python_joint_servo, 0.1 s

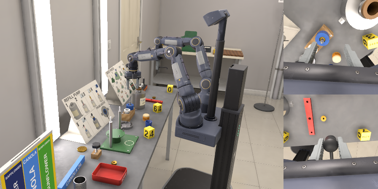R joints 9 29 12 64 -26 88 -12, 536 -311 1048, 0 0 -100, 26 -96 0, 31. L joints -47 50 -52 70 18 76 145, 543 84 985, 0 0 -100, -60 -80 0, 62. Torso joints 465. Base. Camera -445 1761 1667, 45 -82 -35, -87 -49 3
right.servo_j([0.157, 0.510, 0.213, 1.124, -0.452, 1.533, -0.215])
right.gripper.move(0.031)
left.servo_j([-0.820, 0.881, -0.903, 1.229, 0.310, 1.331, 2.533])
left.gripper.move(0.062)
torso.move(0.465)
base.move(0.000, 0.000, 0.000)

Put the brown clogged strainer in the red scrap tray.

right.servo_j([0.157, 0.510, 0.213, 1.123, -0.452, 1.534, -0.215])
right.gripper.move(0.000)
left.servo_j([-0.844, 0.962, -0.872, 1.096, 0.341, 1.403, 2.634])
